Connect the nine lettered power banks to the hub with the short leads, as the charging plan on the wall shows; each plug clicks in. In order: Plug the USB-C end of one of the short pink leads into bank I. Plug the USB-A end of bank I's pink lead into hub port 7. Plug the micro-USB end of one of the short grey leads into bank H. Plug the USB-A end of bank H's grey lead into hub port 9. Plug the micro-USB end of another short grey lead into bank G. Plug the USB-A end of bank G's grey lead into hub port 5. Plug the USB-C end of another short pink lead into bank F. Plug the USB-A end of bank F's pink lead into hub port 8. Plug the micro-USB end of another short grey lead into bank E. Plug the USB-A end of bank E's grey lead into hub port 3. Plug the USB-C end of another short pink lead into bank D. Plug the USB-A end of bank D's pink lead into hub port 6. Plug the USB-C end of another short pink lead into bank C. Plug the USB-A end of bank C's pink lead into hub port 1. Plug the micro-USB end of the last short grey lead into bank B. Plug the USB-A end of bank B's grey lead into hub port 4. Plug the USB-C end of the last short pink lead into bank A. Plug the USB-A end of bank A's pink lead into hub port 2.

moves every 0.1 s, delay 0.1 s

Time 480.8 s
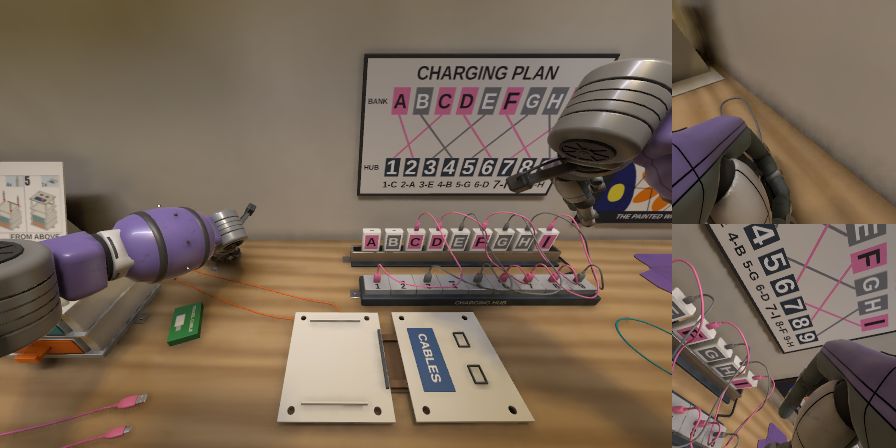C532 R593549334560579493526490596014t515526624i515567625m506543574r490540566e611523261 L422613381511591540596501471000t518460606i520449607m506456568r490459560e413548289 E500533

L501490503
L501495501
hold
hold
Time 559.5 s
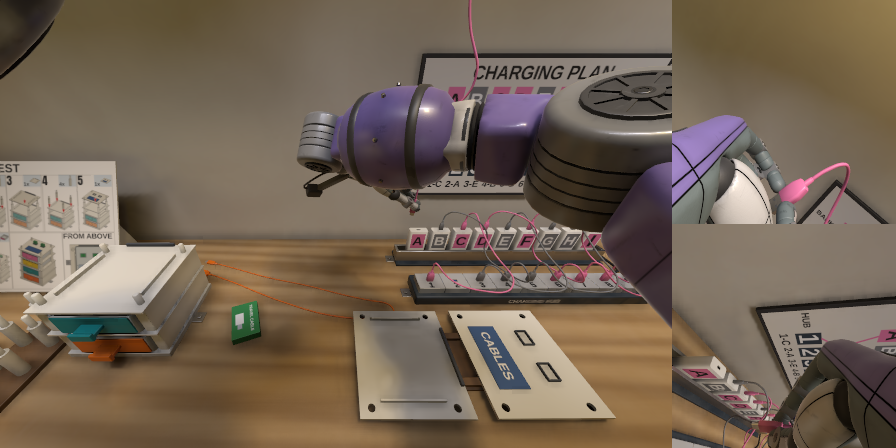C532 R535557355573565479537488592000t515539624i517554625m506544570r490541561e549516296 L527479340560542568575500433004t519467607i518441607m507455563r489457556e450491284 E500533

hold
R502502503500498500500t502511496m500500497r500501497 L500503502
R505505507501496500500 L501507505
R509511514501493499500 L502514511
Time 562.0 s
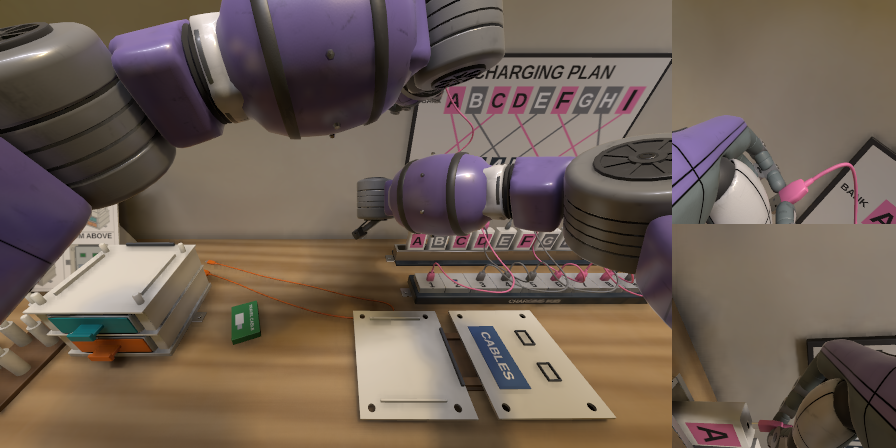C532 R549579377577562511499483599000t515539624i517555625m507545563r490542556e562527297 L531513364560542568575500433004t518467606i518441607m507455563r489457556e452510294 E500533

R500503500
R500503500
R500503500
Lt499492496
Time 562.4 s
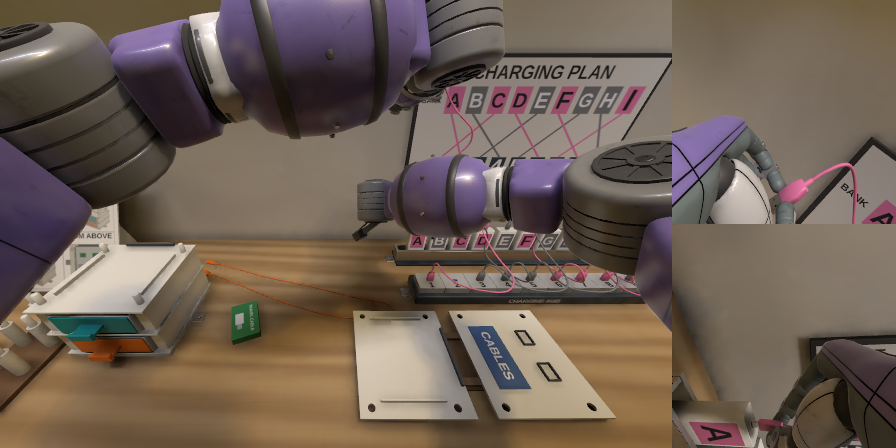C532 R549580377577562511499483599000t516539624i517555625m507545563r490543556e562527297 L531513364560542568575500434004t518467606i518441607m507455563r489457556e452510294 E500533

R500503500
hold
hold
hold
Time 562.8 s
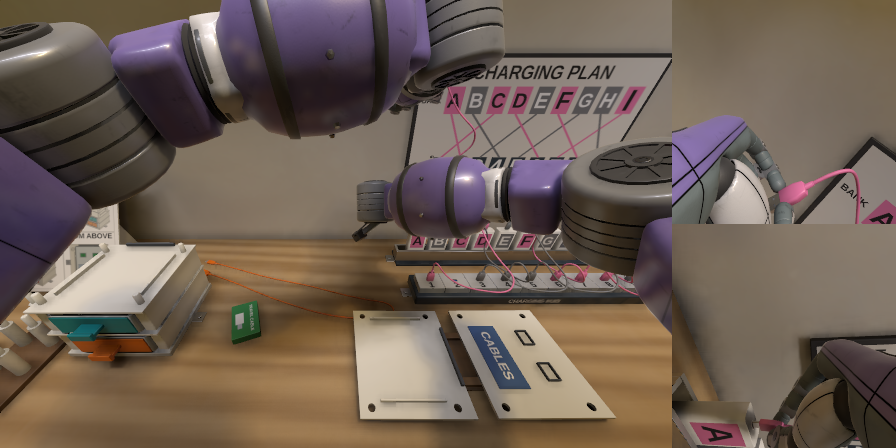C532 R549580377577562511499483599000t516539624i517555625m507545563r490543556e562528297 L531513364560542568575500434004t517467606i518441607m507455563r489457556e452510294 E500533

hold
R500500500
R500499500
R500499499
R500499498
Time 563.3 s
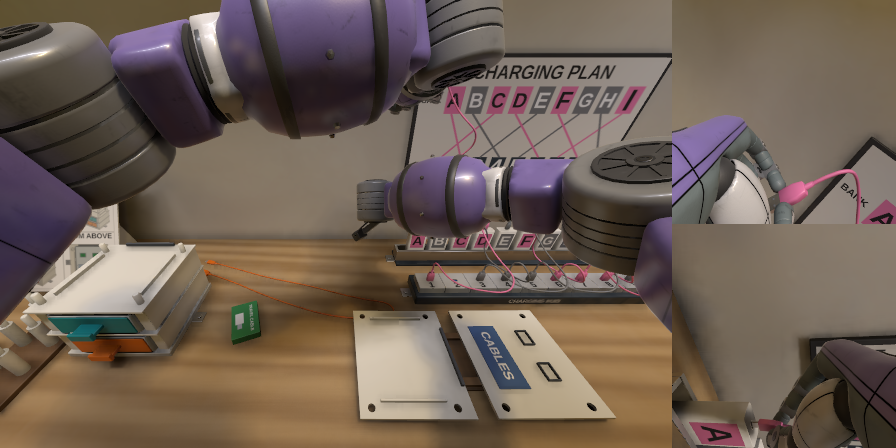C532 R549580377577562511499483599000t516539624i517555625m507545563r490543556e562527297 L531513364560542568575500433004t517467606i518441607m507455563r489457556e452510294 E500533

hold
hold
R500501500
R500502500
R500503500
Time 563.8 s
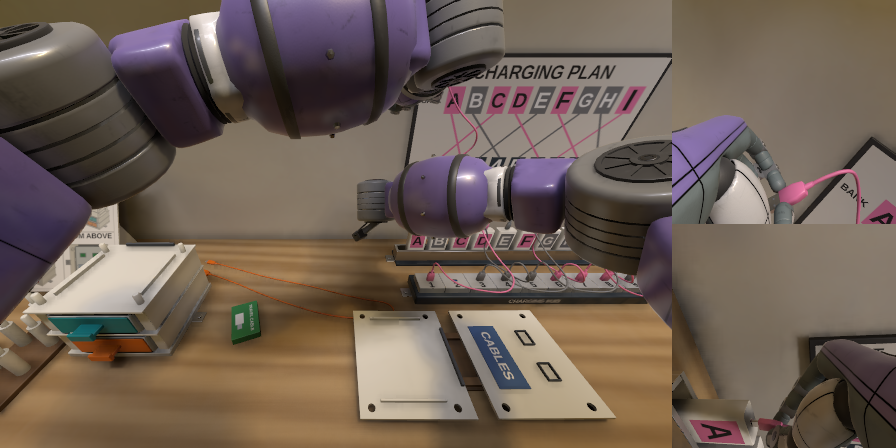C532 R549580376577562511499483599000t517539624i517555625m507545563r490543556e563527297 L531513364560542568575500433004t517467606i518441607m507455563r489457556e452510294 E500533

hold
R499502500
hold
hold
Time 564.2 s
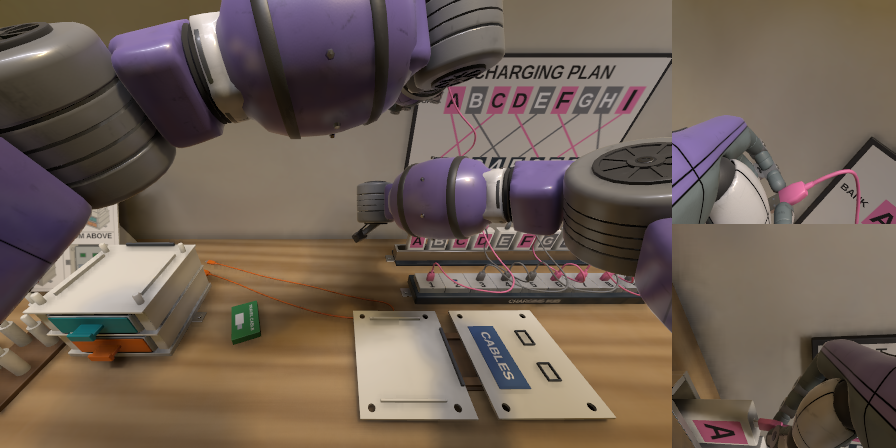C532 R549581376577562511499483599000t516539624i517555625m507545563r490543556e563528297 L531513364560542568575500433004t517467606i518441607m507455563r489457556e452510294 E500533

hold
hold
R501499500500500507500e507496498 Lt502492497i502509495
R502499500500500513500
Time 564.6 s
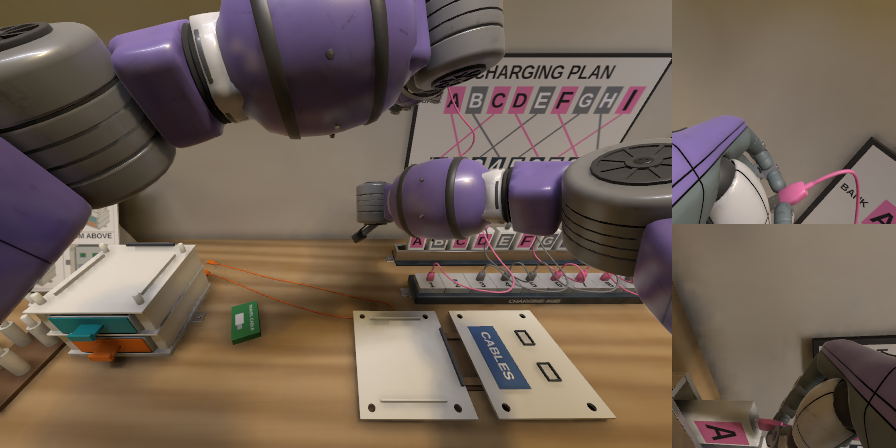C532 R549581376577563511499483599000t516539624i517555625m507545563r490543556e562528297 L531513364560542568575500434004t517467606i518441607m507455563r489457556e452510294 E500533

R502498500500500516500
R502500500500500516500
R502499500500500516500t500511496i501488496
R502500500500500516500 L500500500
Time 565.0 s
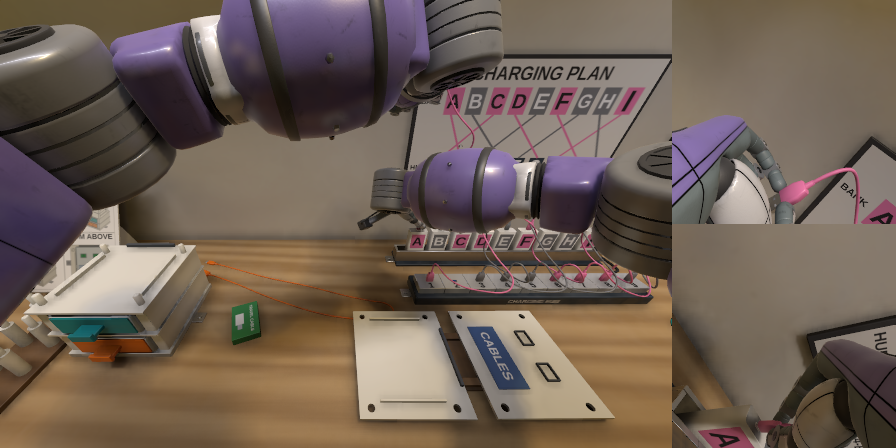C532 R549582377561578511503484599000t516539624i517555625m507545563r490543556e569527295 L531513364560542568575500433004t518467606i519441607m507455563r489457556e452510294 E500533

R502499500500500516500e518498493
R502499500500500515500
R501499500500500510500
R501500500500500505500
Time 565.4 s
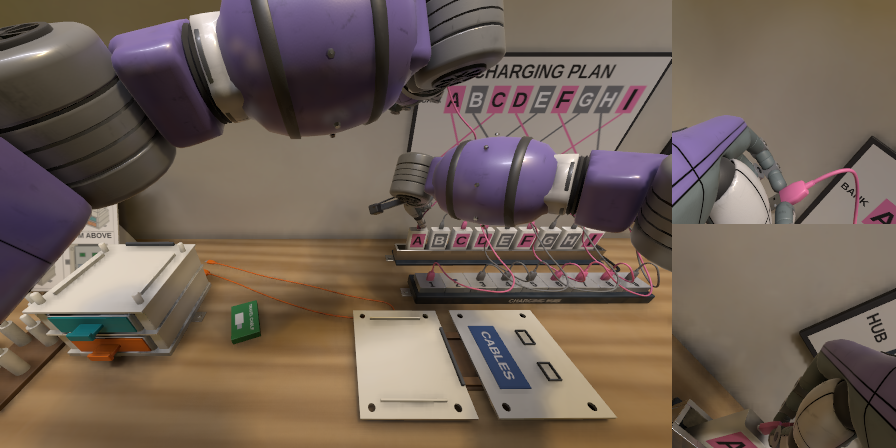C532 R549581376545588511506485599000t514540624i516555626m507545563r490543556e576526292 L531513364560542568575500433004t518467606i519441607m507455563r489457556e452510294 E500533

hold
hold
R500501500500501500500t502514495i503484494m500500501r500500501
R500502499501502500500t503523490i505475488
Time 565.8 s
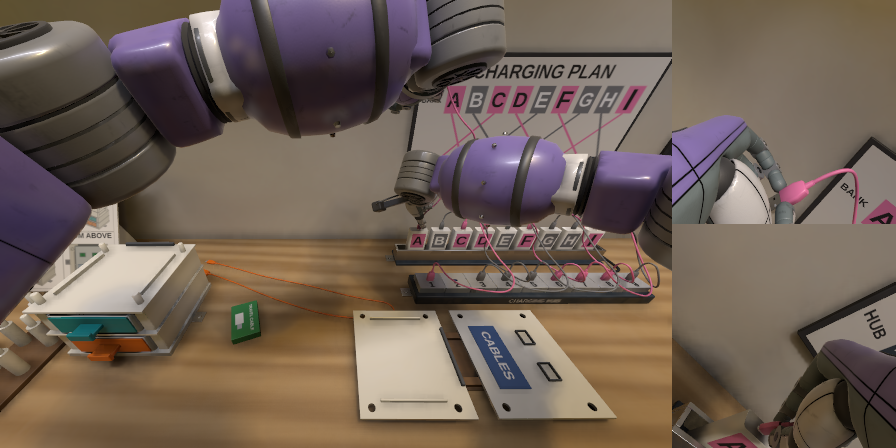C532 R549581376542590511507485599000t514539624i516555626m507545563r490543556e578526291 L531512364560542568575500433004t518467606i519441607m507455563r489457556e452510294 E500533

R499504499504504500500t504529486i506470484
R499507498506507500500t505529486i506469484
R499509498506509499500t505529486
R499510498506510499500i506469483m500500499r500500499
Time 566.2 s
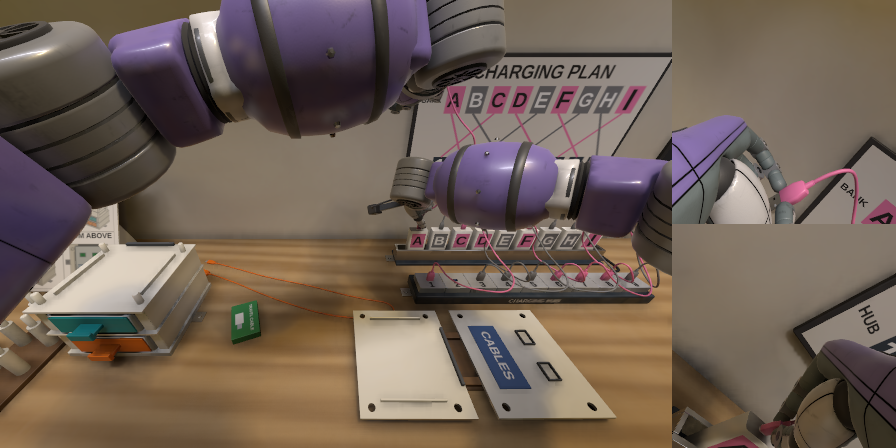C532 R549582376542589514514479597000t513541623i516555626m507545563r490543556e577527292 L531512364560542568575500434004t518467606i519441607m507455563r489457556e452510294 E500533

R499512498505510499500
R500513498504510499500
R500514498503510499500
R500514497503510499500
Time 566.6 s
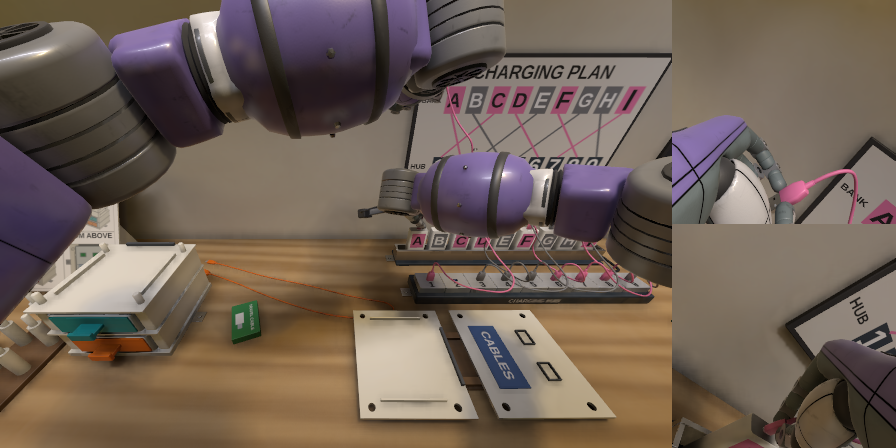C532 R549583376546588515526470592000t510545622i516557626m507545563r490543555e574529294 L531512364560542568575500434004t518467606i519441607m507455563r489457556e452510294 E500533

R500514497503509499500e489507504
R501514497502508499500e490505503
R501513498501505499500
R502512498499502500500
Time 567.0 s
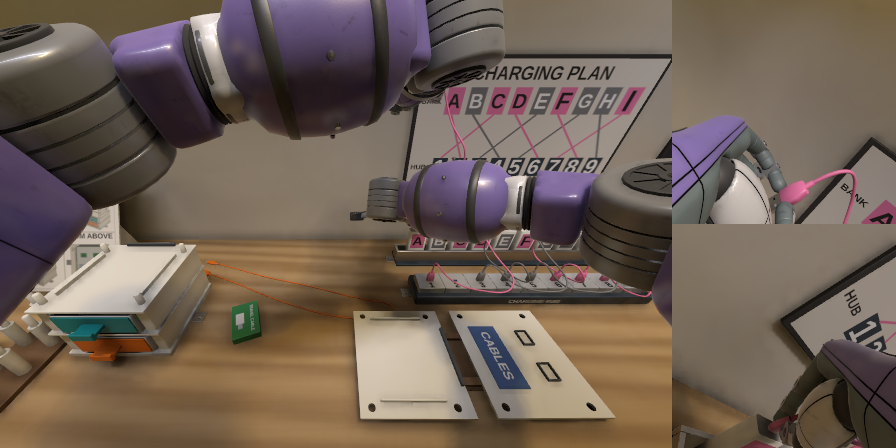C532 R548584376548586515536464586000t508548620i517558627m507545563r490543555e569531296 L531513364560542568575500434004t518467606i519441607m507455563r489457556e452510294 E500533

R502507498495492501500
R503502499492484501500
R503501499493486501500
hold
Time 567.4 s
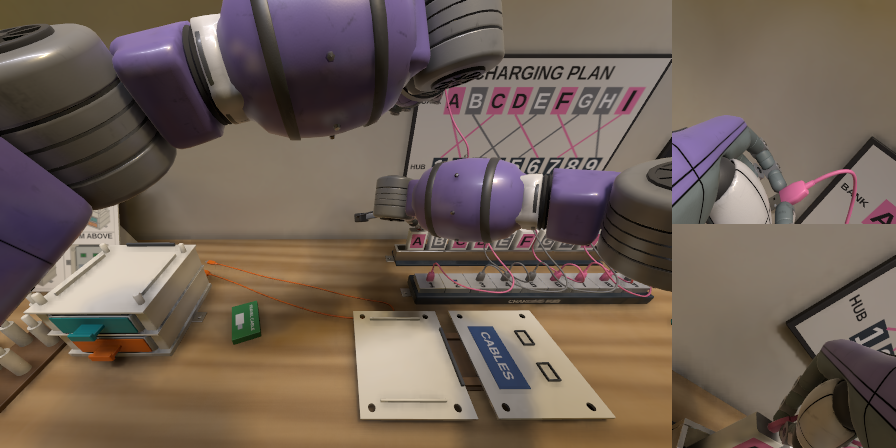C532 R548584376546587517525469592000t508547621i517558627m507545563r490543555e572530294 L531513364560542568575500433004t518467606i519441607m507455563r489457556e452510294 E500533

hold
hold
hold
R501501500498497501500t509519491i505468484
R501499500496494501500t508515494i504472488
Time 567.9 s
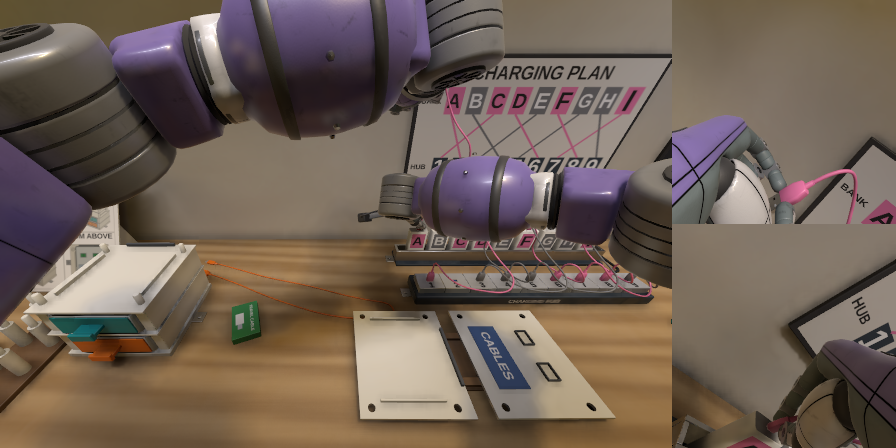C532 R548584376545588517523470593000t509547621i517558627m507545563r490543555e574529294 L531513364560542568575500433004t518467606i519441607m507455563r489457556e452510294 E500533

Rt508509496i503479491m500500502r500499502
Rt506497501i500492497m500499504r500497506
Rt505489502i498502498m500499509r500499507
Rt504487503i496504499m500500508r500498509
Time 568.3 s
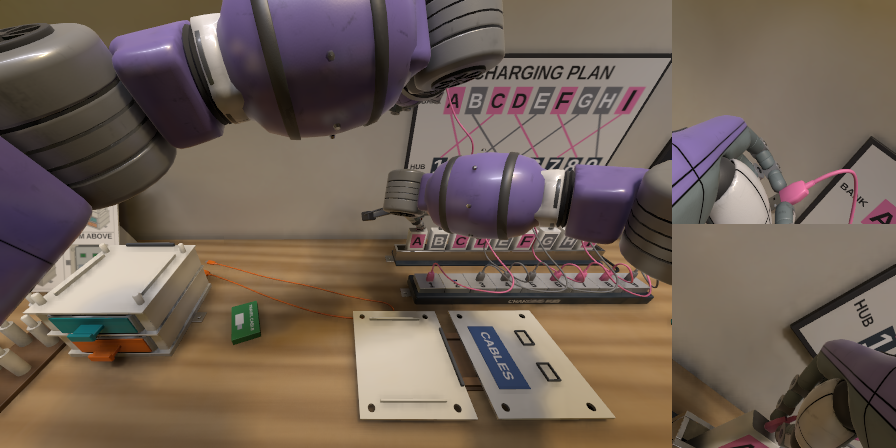C532 R549583376544588516519473595000t511544622i520558627m507545564r490542557e576529293 L531513364560542568575500433004t518467606i519441607m507455563r489457556e452510294 E500533

Rt503488502i498503499m499500507r500499508
Rt501495501i498502499r500499506
Rt500499500m499500504r500500504
Rt499499500i498503499m500500504
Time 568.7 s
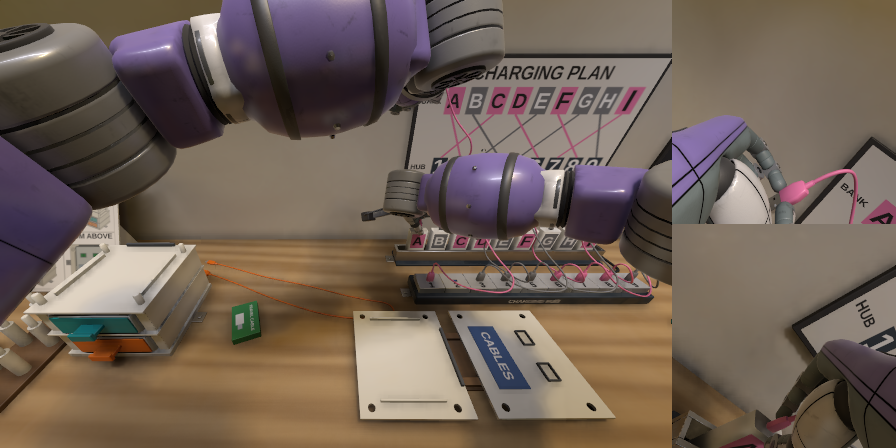C532 R548584376544588516519474595007t516531625i516562625m506544573r490540568e576529293 L531513364560542568575500433004t518467606i519441607m507455563r489457556e452510294 E500533

R499498500499500499500t499496500i498506500m500500504r499500500
R498495500498499497500i499504500 Lt502491496i501508495
R495492500496497492500i500502501m500500499r500500498
R493491501493495486500r500500498
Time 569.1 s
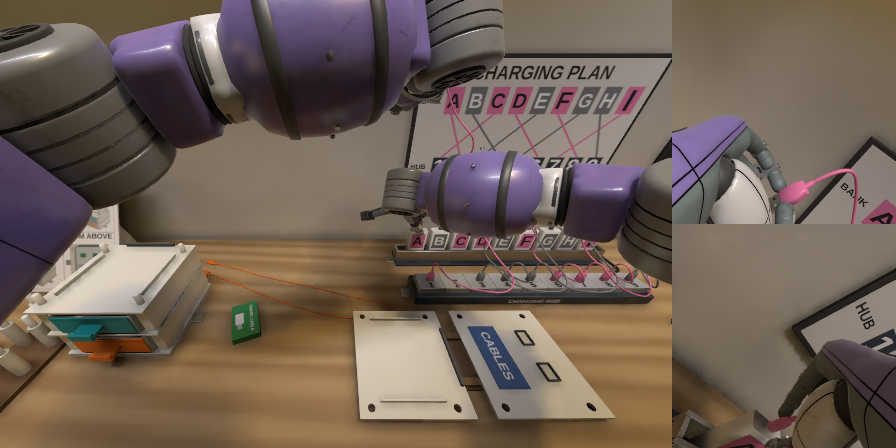C532 R548583376545588515518474595010t515530625i515565625m506544577r490540569e575528293 L531513364560542568575500433004t518467606i519441607m507455563r489457556e452510294 E500533

R491491502490494482500e474490508
R491492502489494480500m500500498r500500499e472490508
R493494501491495483500
R495497501493496488500
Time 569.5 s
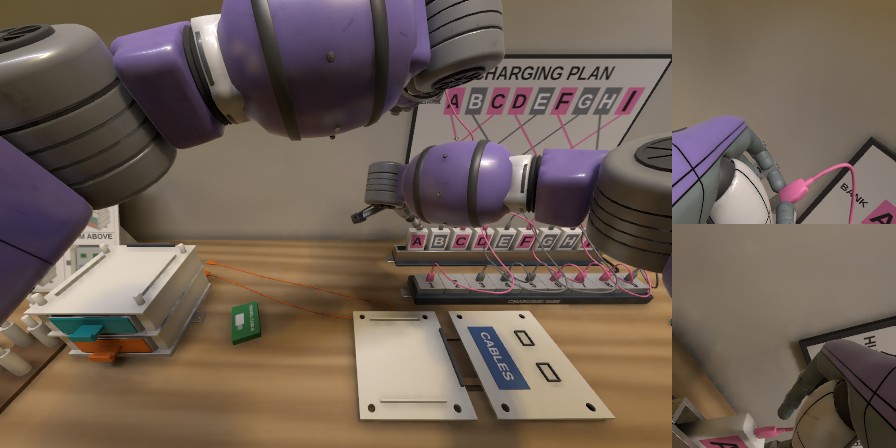C532 R546579376564577509505484599012t515528625i515566626m506544575r490540567e566525296 L531513364560542568575500434004t518467606i519441607m507455563r489457556e452510294 E500533

R497497501497497493500
R499499500
R500500500500500500500
hold
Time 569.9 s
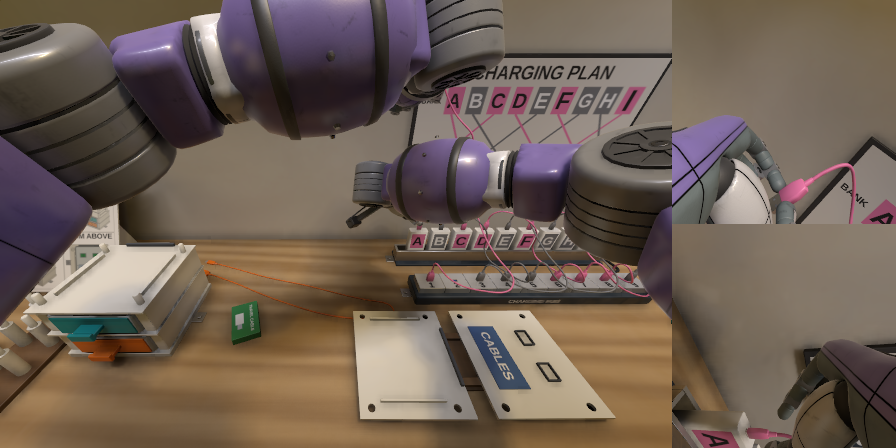C532 R545577376572569508499489599013t515528625i515566626m506544574r490540567e562524297 L531513364560542568575500434004t518467606i519441607m507455563r489457556e452510294 E500533

hold
hold
hold
hold
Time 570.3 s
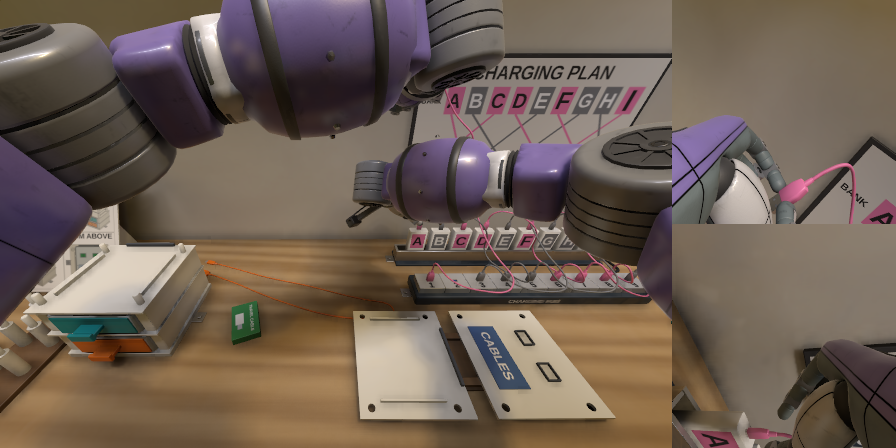C532 R545577376572569508500489599013t515528625i515566626m506544574r490540567e562524297 L531513364560542568575500433004t518467606i519441607m507455563r489457556e452510294 E500533

R503502500500500505500t501502500i500498500r500500499
R506504500500500510500t501506499i501494499m500499498r500500498
R510506501500500518500t500502500i500498500m500499500r500500499
R511508502500500522500t500501500
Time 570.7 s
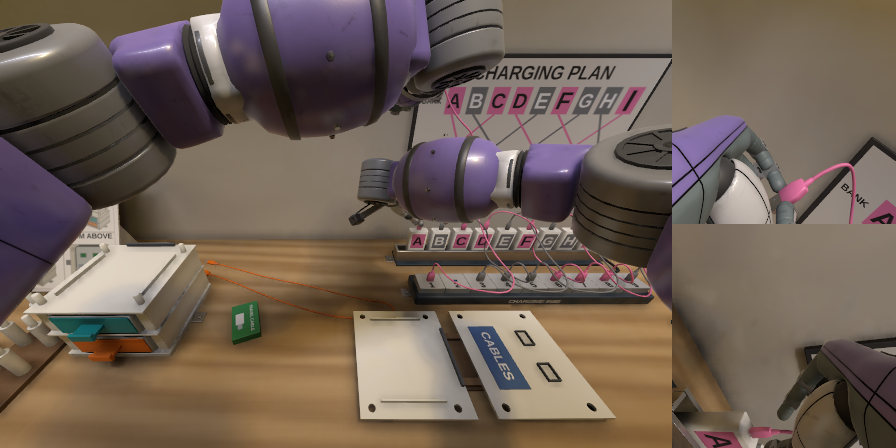C532 R546578376567574507501490599010t515529624i516564626m506544574r490540566e565525296 L531513364560542568575500434004t518467606i519441607m507455563r489457556e452510294 E500533

R511507502500500520500m500500501r500500501
R508505502500500515500t500502500i500497500
R503502501500499508500t500505500i500494500
hold
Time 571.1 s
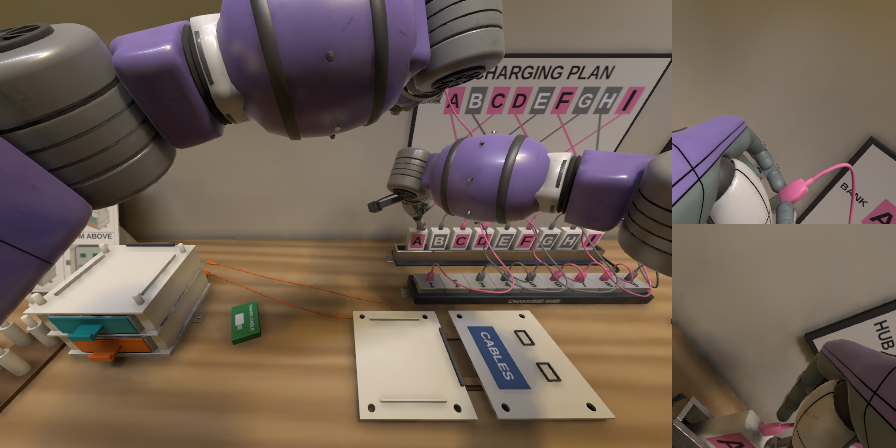C532 R549581377545589507503490599008t515531624i516563626m506543574r490540566e575527293 L531513364560542568575500433004t518467606i519441607m507455563r489457556e452510294 E500533

R500500500500500501500t500505500i501494500
Rt500504500i501494500
Rt500504500i501494500
Rt500505500
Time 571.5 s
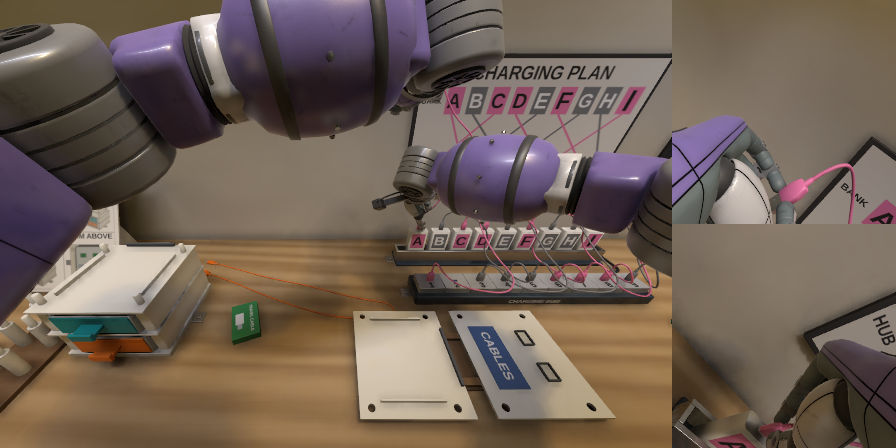C532 R549582377542590507503490599000t515536624i516556626m506543574r490540566e577527292 L531513364560542568575500434004t518467606i519441607m507455563r489457556e452510294 E500533

Rt500504499i501494498
Rt501510497i502488496m500500497r500500497
Rt501512496i502486495
Ri502487496m500500497
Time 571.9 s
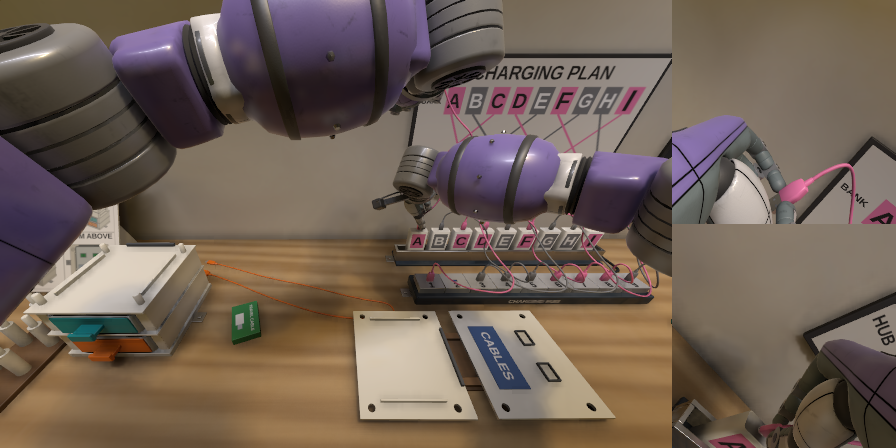C532 R549582377542590507503490599000t515537625i517554626m506543574r490540566e577527292 L531513364560542568575500434004t518467606i519441607m507455563r489457556e452510294 E500533

Rm500500497r500500497
Rm500500497
hold
Rm500500497r500501497
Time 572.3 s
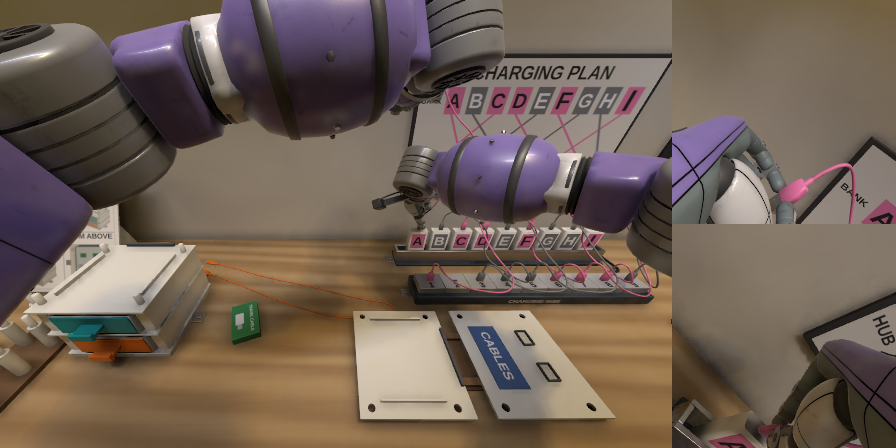C532 R549582377542590507503490599000t515538625i517553626m506543569r490540562e577527292 L531513364560542568575500433004t518467606i519441607m507455563r489457556e452510294 E500533

hold
Rt502518494i503482493m500500497r500501497
R500502499501500500500t503528488i505472486m500501498r500501498
R500503499503502500500t504533484i507467482m500501498e499499501
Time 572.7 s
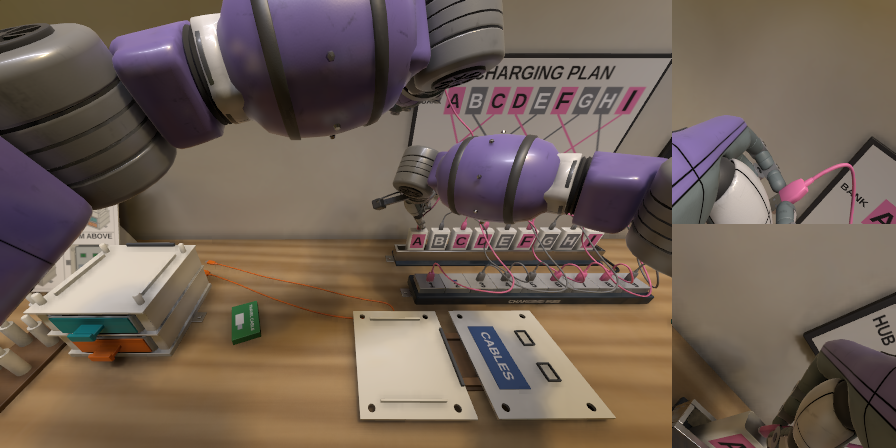C532 R549582377542590508503490599000t515538625i516553626m506543566r490541558e577527292 L531513364560542568575500433004t518467606i519441607m507455563r489457556e452510294 E500533

R500506499505506500500m500501498r500501499e497499501
R500508498507510499500m500501498r500501499
R500510498507511499500
R500512498506511499500
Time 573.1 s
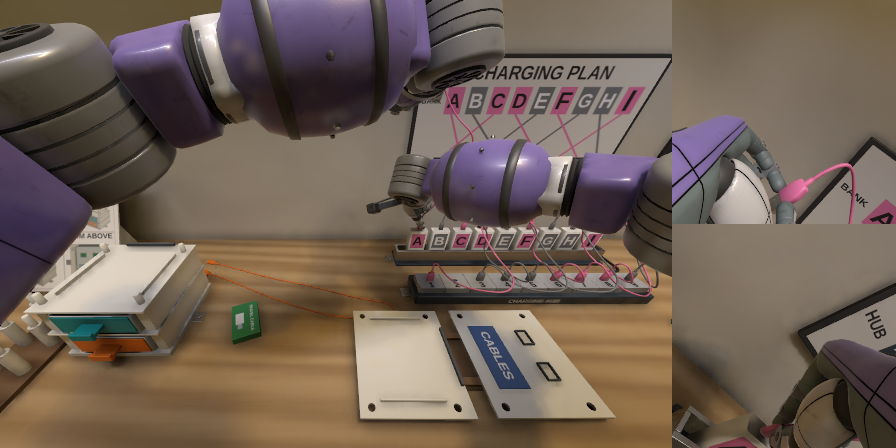C532 R549582377544589511512482598000t513540624i516553626m506545563r490543557e576527293 L531513364560542568575500434004t518467606i519441607m507455563r489457556e452510294 E500533

R500514498505511499500
R500515498504511499500
R501515498504511499500
R501515498503510499500
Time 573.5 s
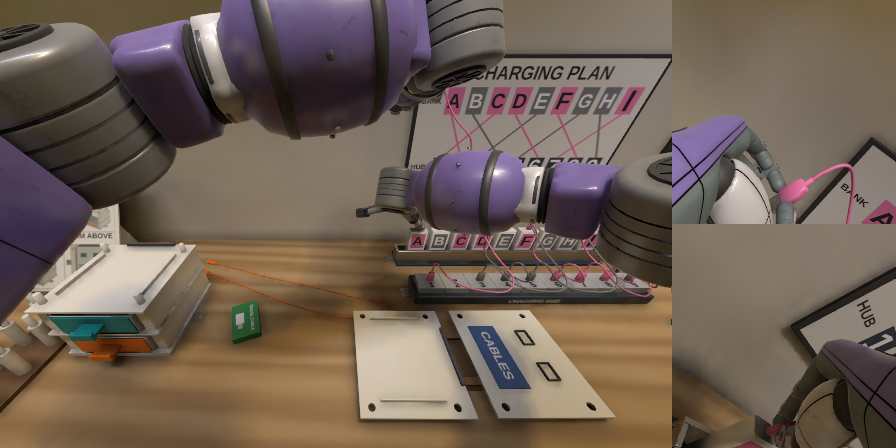C532 R548583377547588512527473593000t509543623i516555626m506545563r490543556e571529295 L531513364560542568575500434004t518467606i519441607m507455563r489457556e452510294 E500533

R502516498502509499500
R502516498501508499500
R503515498500506499500
R503512499498498500500t512525488i507464481r500500499
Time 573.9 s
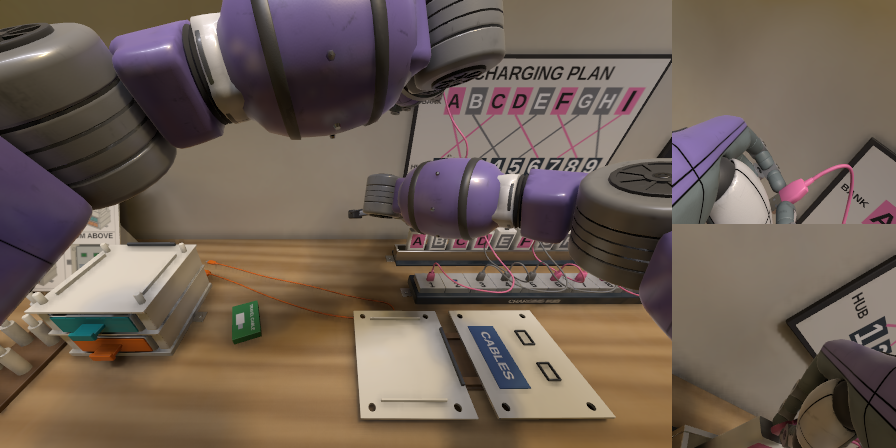C532 R548584377549586512537467587000t506546621i516555627m506545563r490543556e567531297 L531513364560542568575500434004t518467606i519441607m507455563r489457556e452510294 E500533

R504506499494486501500
R504502499492482502500
R504502500494489502500
R503503500497496501500
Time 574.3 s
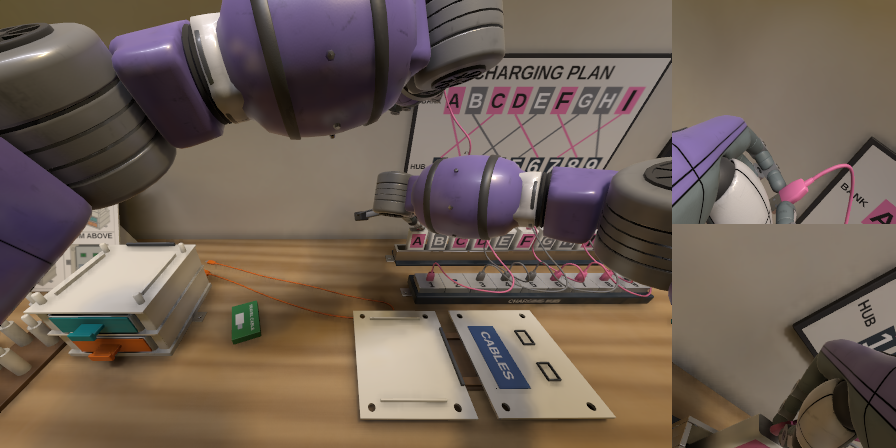C532 R548584377547587514523473594000t507544622i516555627m506545563r490543556e571530295 L531513364560542568575500433004t518467606i519441607m507455563r489457556e452510294 E500533

hold
hold
R501502500497497501500e504495497
R500500499496494501500t510523490i506468484
